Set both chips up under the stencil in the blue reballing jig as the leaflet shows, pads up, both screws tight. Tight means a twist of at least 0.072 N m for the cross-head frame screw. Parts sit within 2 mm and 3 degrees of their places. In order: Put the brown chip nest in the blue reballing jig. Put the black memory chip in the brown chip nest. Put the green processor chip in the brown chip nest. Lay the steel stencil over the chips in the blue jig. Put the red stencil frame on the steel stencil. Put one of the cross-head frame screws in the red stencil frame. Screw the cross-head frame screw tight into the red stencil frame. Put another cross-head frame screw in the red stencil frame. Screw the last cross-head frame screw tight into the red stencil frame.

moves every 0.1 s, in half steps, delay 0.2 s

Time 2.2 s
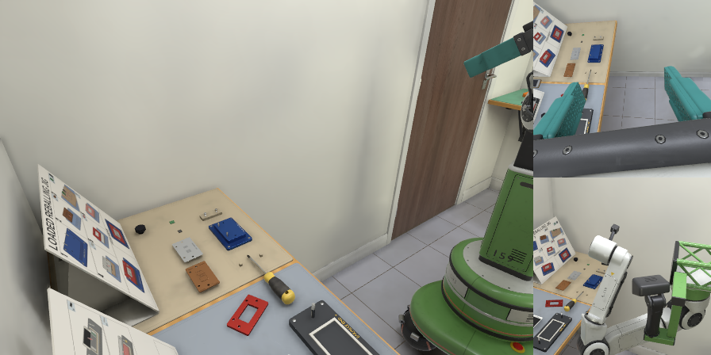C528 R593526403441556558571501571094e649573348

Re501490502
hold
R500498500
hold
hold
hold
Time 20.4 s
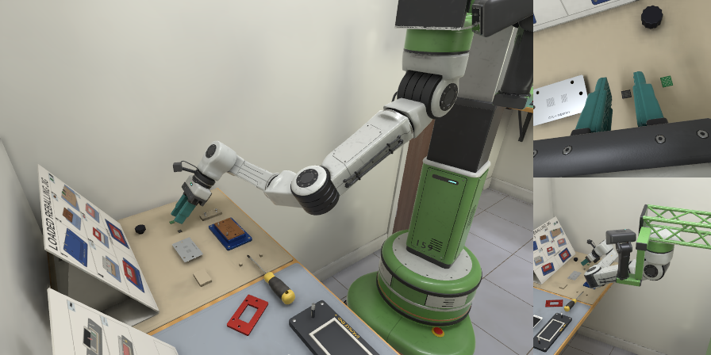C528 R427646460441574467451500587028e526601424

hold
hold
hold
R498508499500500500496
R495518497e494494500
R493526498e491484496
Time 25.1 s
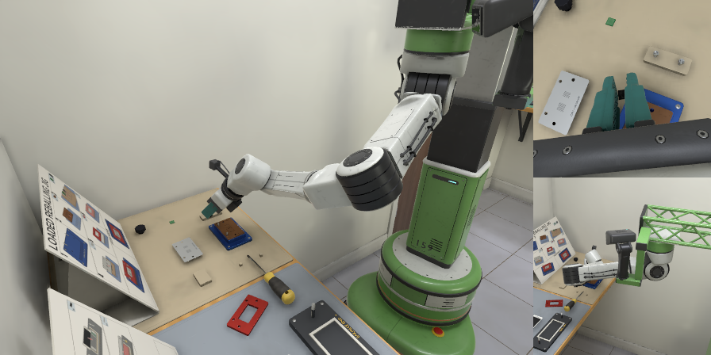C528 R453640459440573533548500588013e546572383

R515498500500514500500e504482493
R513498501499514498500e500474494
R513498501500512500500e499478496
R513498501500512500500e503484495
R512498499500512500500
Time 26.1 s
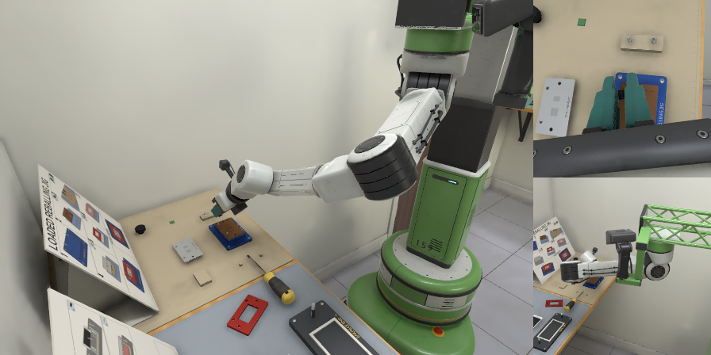C528 R460639459450573547568500573013e548564379

R513498501500512500500
R513500501500512500500
R511500501500510500500
R510504499499510498500
R508508500499510498500
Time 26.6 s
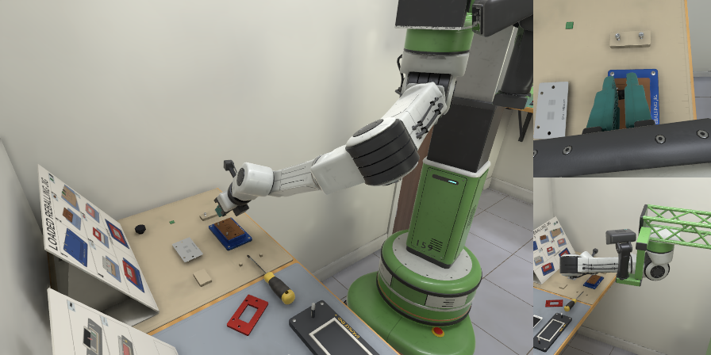C528 R463639459455573552575500566013e547556379

R504514501500510500500
R502518501500510500500
R502522501500508500500
R502520501500508500500
R502520499500508500500
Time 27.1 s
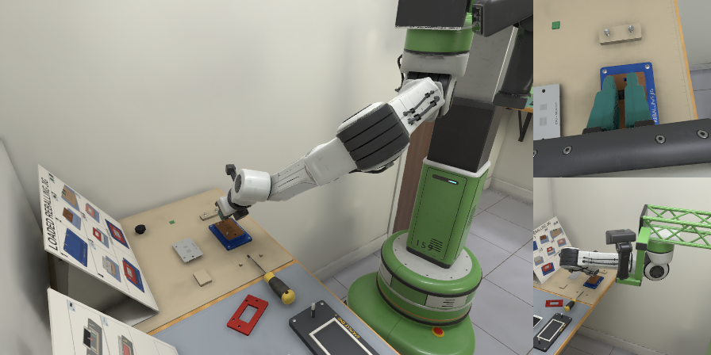C528 R464643460460573555581500559013e543552382

R500516500500506500500
hold
R500502500
hold
hold
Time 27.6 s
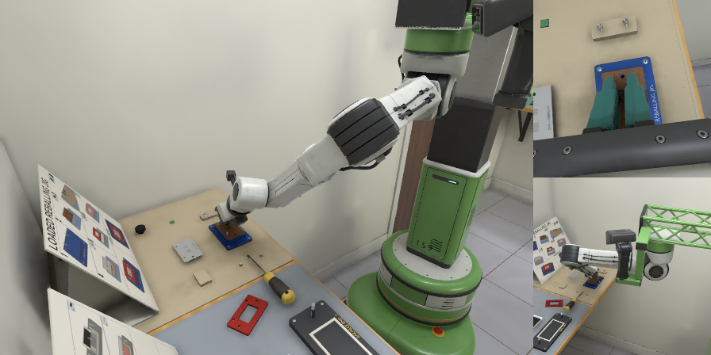C528 R464647460462573557583500555013e540551385

R500502500
R502504499500502500500
R502504499
hold
R501500502
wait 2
R500502500
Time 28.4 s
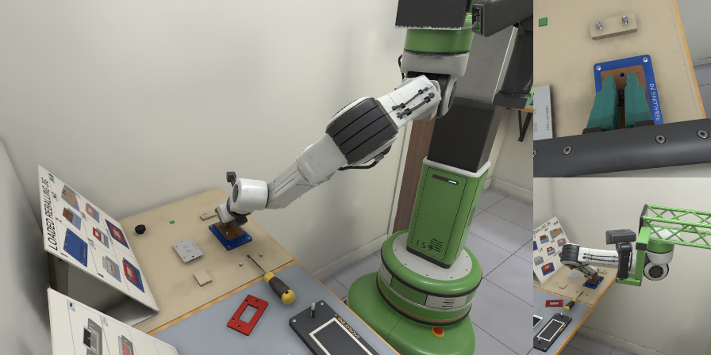C528 R465647460463573558584500555013e539550385

R500504500
R500506500
R502504499
hold
R500500500
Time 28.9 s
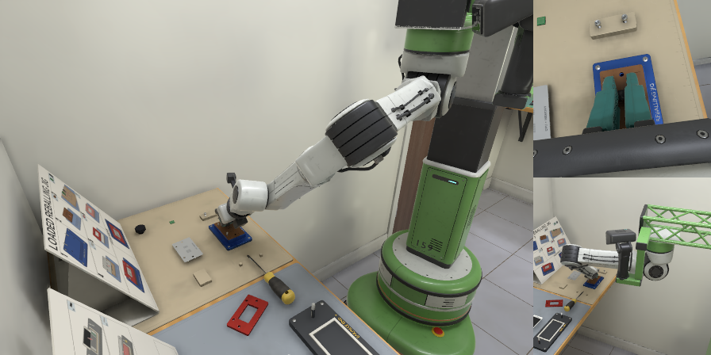C528 R465648460463573558584500554013e539552385

hold
hold
R500498500500500500512
hold
hold
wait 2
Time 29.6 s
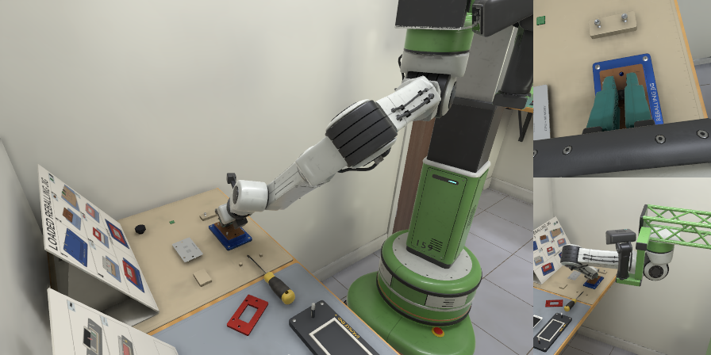C528 R465648460463573558584500554016e539551385

hold
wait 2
R500494500
R500486500
R496478501500496500500
R491476505500492500503
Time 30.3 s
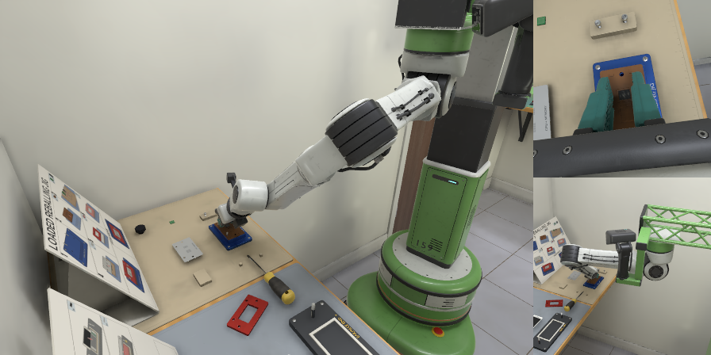C528 R465647459463573558584500554025e539550385

R481476507498486501500
R473480509498478499500e517544487
R465488509498472499500e514560492
R459494509498466499500
R455496510498464499500
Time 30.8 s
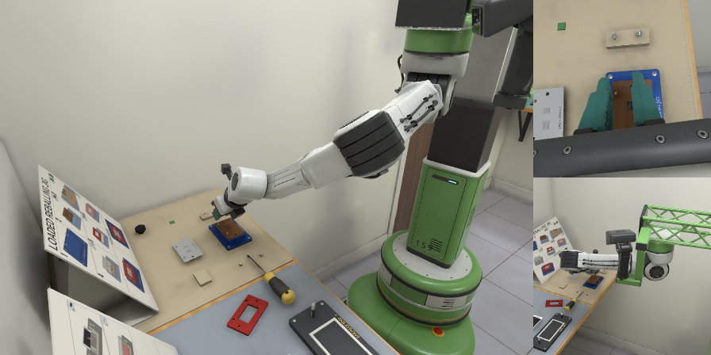C528 R459642461455574550574500567028e543558382

R456496512499464498500
R458496511499464498500
R459496509498464499500
R459496511497464497500e472536536
R458498511499464496500e467526540
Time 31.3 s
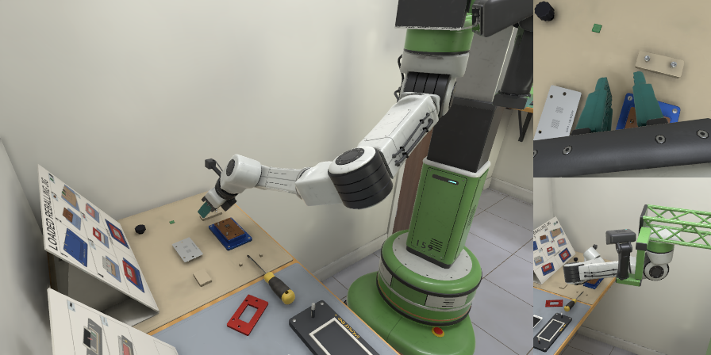C528 R447641464443576531548500588028e540576388

R460498513499464498500e464524545
R459498511498464499500
R459496511498464499500
R459496511499466496500
R461498510499466496500
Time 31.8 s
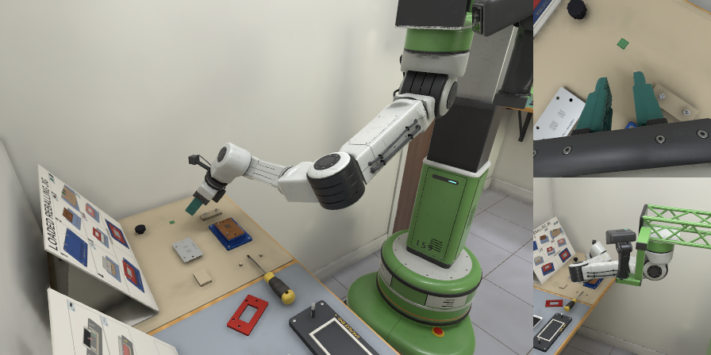C528 R436640467438578510516500599028e531582400

R461496510499464498500
R462496512499464498500
R462498512499464496500
R464498512501464496500
R466498511501466498500
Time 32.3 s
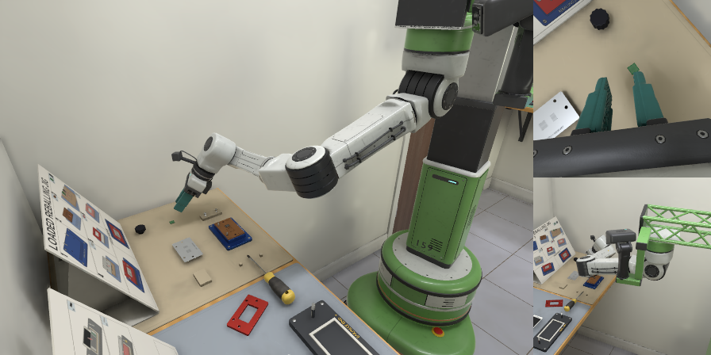C528 R425640470441580490483500599028e521583416

R471508508499468498500
R477518506499470498500
R485526504499474498500
R492530502500478500500
R496528501500486500500
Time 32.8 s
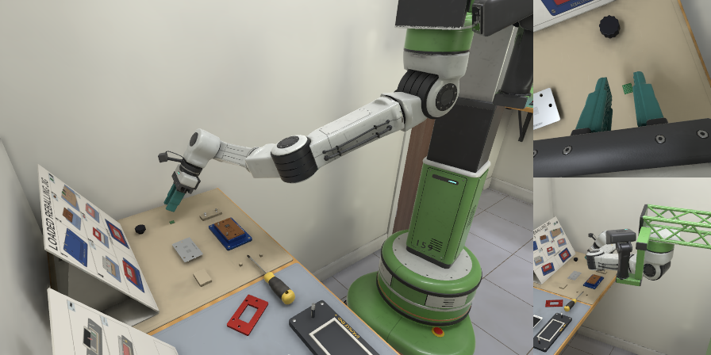C528 R418644472449582474455500589028e514584434

R500520500500492500500
R500510500
hold
R500500500500500500500
hold
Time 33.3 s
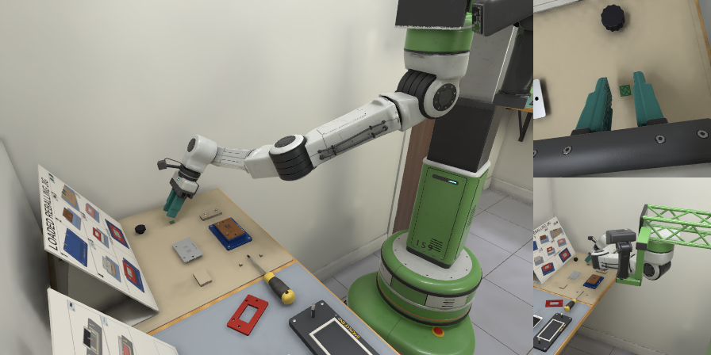C528 R418648472451582470449500586028e514586438

hold
R500498500500504500500
R500498500500510500500
R498498501501518502500
R498498501499524502500
R498500501499532502500e508494461
R496498501499536504500
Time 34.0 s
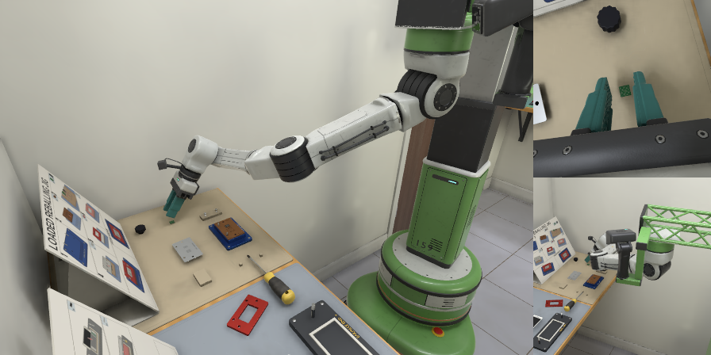C528 R417648472447581475457500590028e515586434

R498498499501538504500
R499500502501538502500
R498500501501538502500
R499498502501538504500
R500498500501538504500
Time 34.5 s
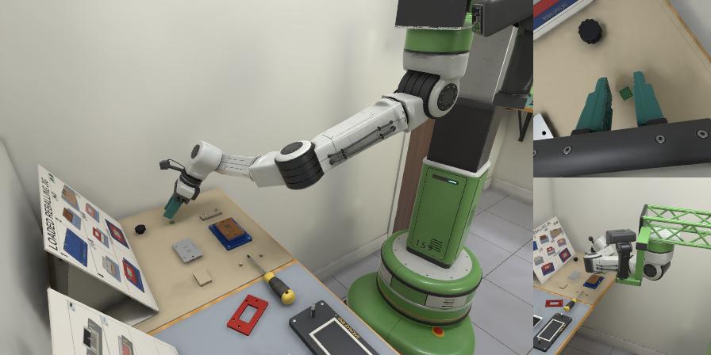C528 R417648472440580494490500599028e518585423

R501498502501538504500
R501498502501538504500e507480471
R501500502501538504500
R501498502501538504500
R502498501501538502500
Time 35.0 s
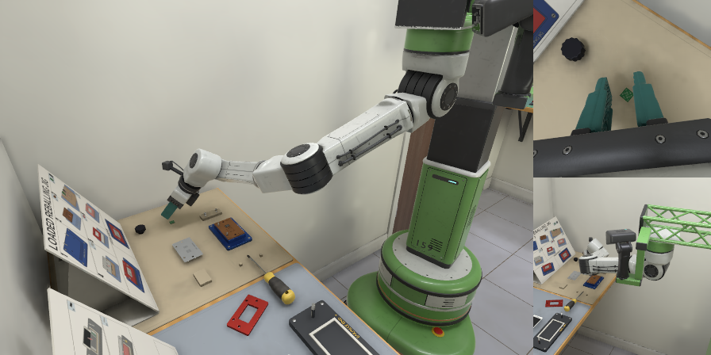C528 R417648473439578516525500597028e521581415

R502498501502538501500
R502498501502538501500
R504498499501538502500
R504498501501536504500
R502498499503536503500
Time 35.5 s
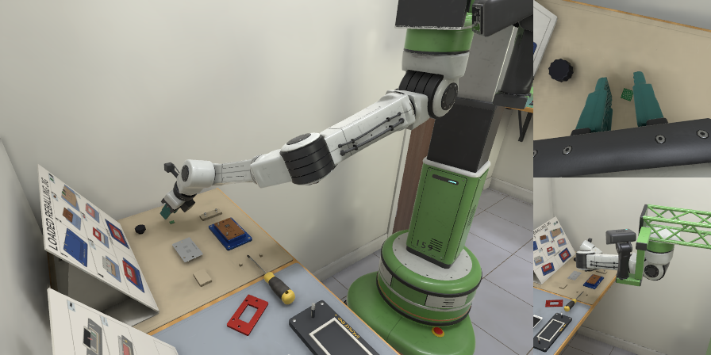C528 R417648473447576537557500582028e519572413

R503498503502536501500
R505500505502534501500
R507500502502530501500
R506500500500524500500
R505500503500516500500
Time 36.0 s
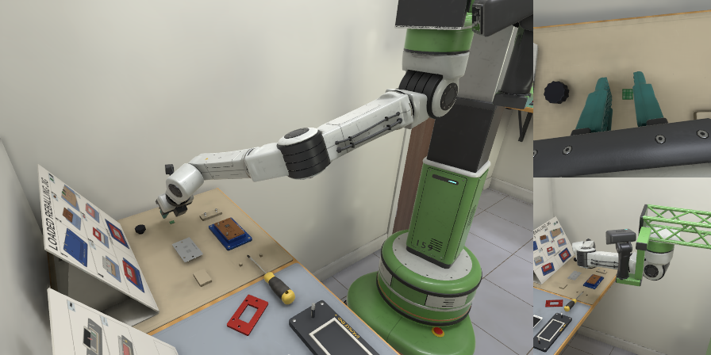C528 R418648473459573554580500560028e518576416

R501500502500508500500
hold
hold
R502500499
hold
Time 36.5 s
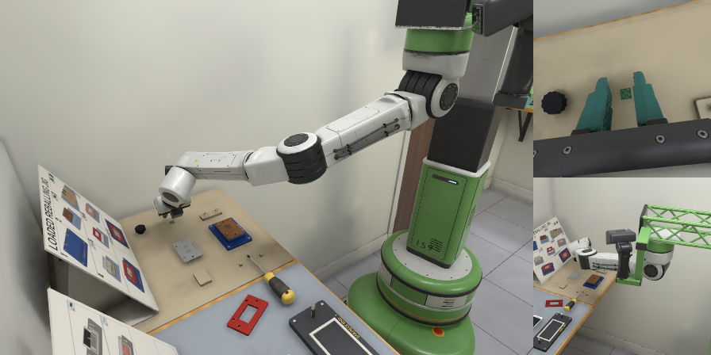C528 R418648473465573558586500552028e518577418

R500500500500500500496
R499506502
R497516505
R497524505
R498526507500502500500
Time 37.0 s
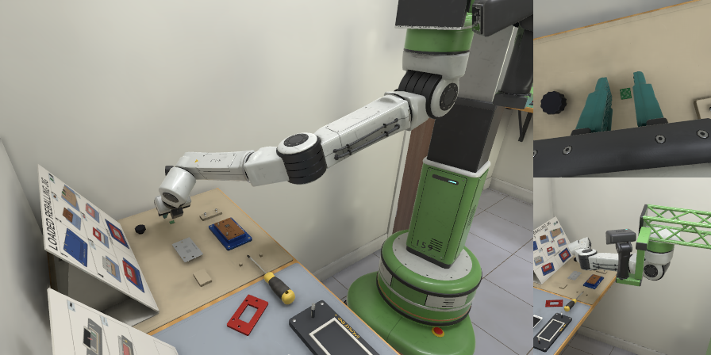C528 R418649474465573558586500552026e517579419

R499522504
R498516501
R500512500
R501512502
R501512502
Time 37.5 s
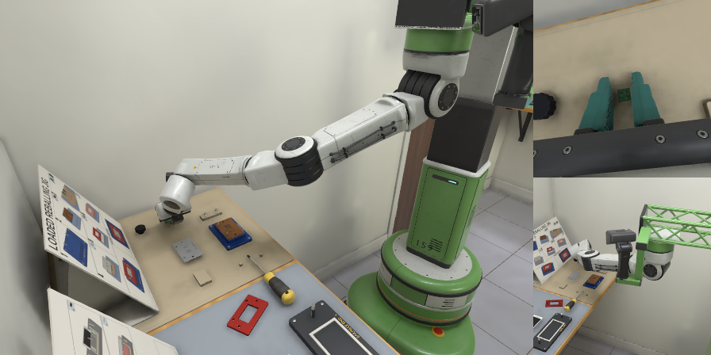C528 R417655474465573559586500551024e517582423

R501514502500500500486
R502516499
hold
hold
R501516502
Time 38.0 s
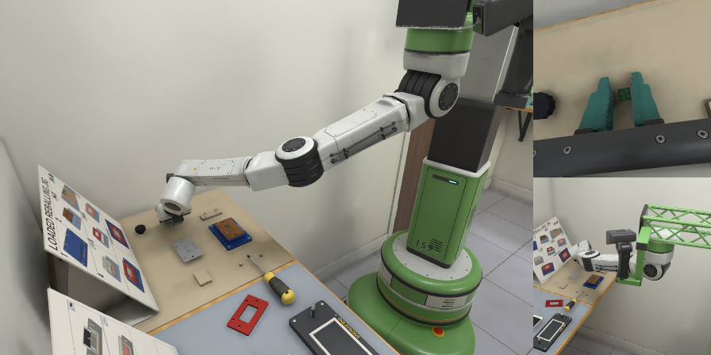C528 R417655474465572559586500551024e517582423

hold
hold
hold
R504516501498500499495
hold
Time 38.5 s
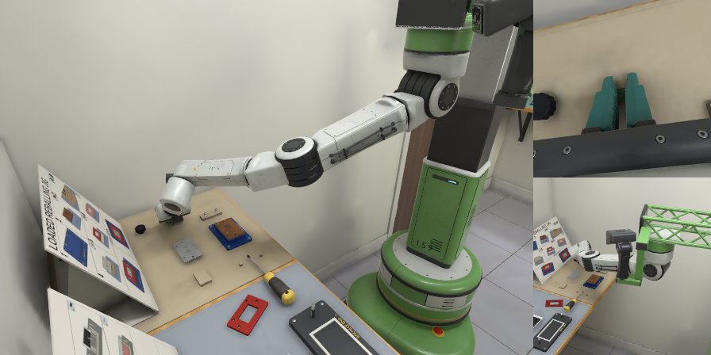C528 R417655474465572559586500551014e517582424

hold
R502510501
R504502501
R502486501
R502468499
R504452499
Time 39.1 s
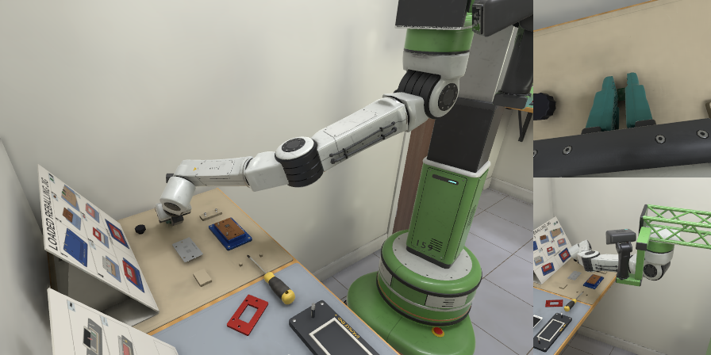C528 R418655474465573559586500551014e517581423

R513450494
R530460488
R547468481
R566478474502498499500
R581488470
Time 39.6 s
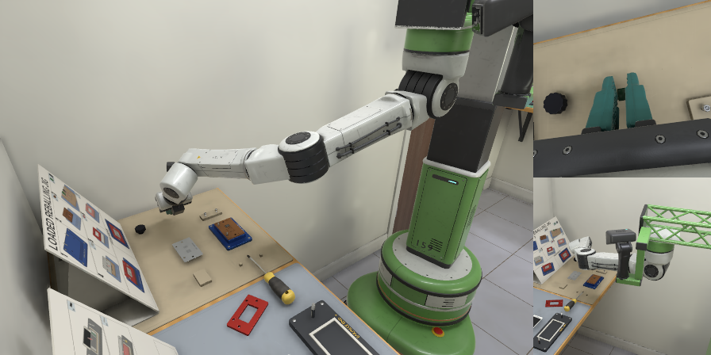C528 R422644473465573558586500551014e521573410

R592492465
R596492464500498500500
R596492464
R594494464502500499500
R586496466502500499500
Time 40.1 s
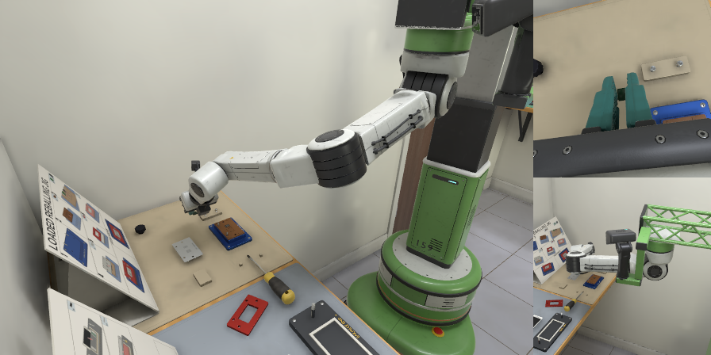C528 R445640464463573558585500553014e537563388

R577498471
R560508478e544492470
R545518484500498500500e536504478
R527526491
R514530496
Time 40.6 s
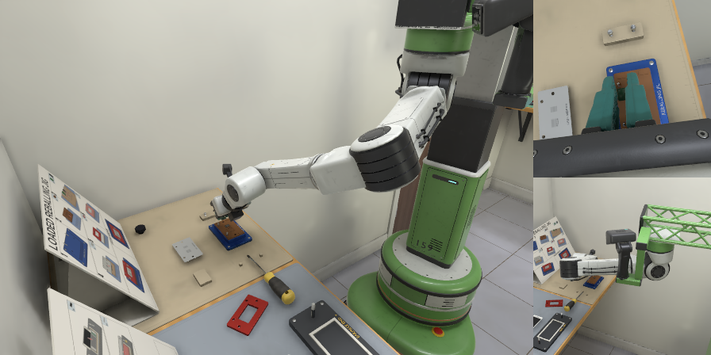C528 R465641456463573558584500554014e551561377

R504528499
R502520499
hold
hold
hold
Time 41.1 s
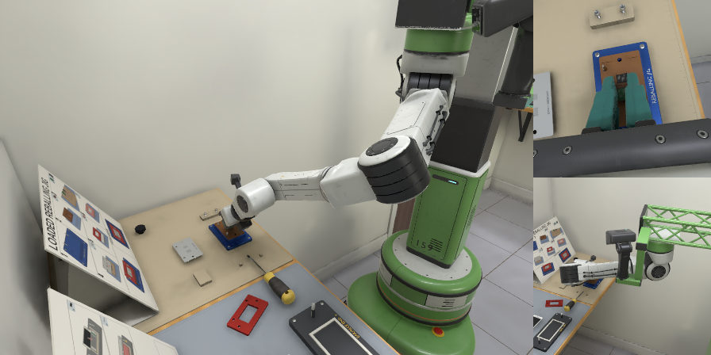C528 R468647455463572558584500554014e552565377

R500500500
R500504500
R500506500
R500504500
R500502500
R500502500
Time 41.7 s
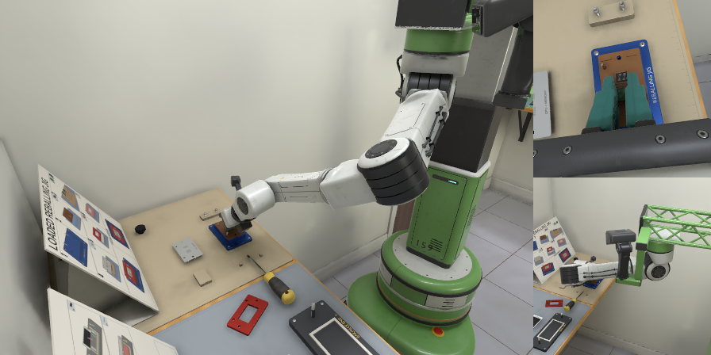C528 R468648455463573558584500554014e552566377

hold
hold
hold
R500500500500500500511
hold
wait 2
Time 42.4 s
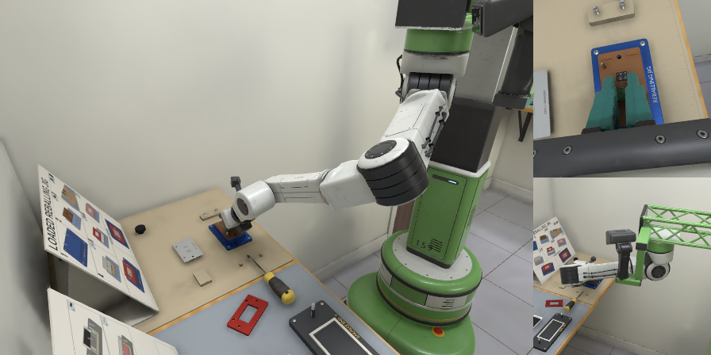C528 R468649455463573558584500554016e552566377

hold
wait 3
R500492500
R500484500
R492478494
R482474486500498500540
